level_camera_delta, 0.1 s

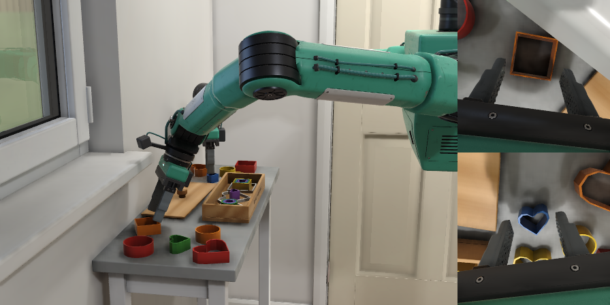R -60 438 1684, 0 100 0, -10 0 99, 52. L -171 438 1288, -39 91 -11, -27 0 96, 66. Base. Camera 484, 0 23 97, 100 1 0

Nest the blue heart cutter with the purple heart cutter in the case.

R500502500500500500500 L500500500 B500500500
